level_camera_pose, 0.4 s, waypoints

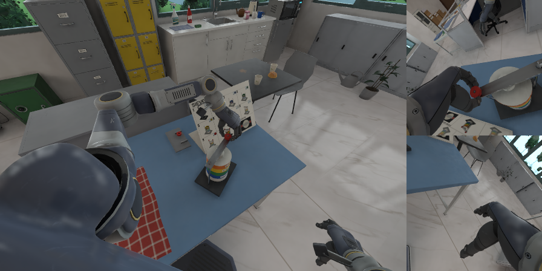R 392 608 66, 0 100 0, 50 0 87, 96, tips 15 -12 123, 21 102 125, 4 107 125, -12 107 122, -28 105 102. L 108 489 434, 1 100 0, -91 1 41, 24, tips 15 -28 124, 24 -66 125, 7 -67 125, -10 -43 56, -22 -42 51. Base. Head 30 48. Camera 1510, 0 75 67, 100 0 0
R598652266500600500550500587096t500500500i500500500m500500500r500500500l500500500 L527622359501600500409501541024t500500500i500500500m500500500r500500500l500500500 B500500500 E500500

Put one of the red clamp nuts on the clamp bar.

Rt500500499i500504498m500501500l500500499 L527623359500600499424501565009t500482495i499508498m499508497l501500500 B501500500 E498499
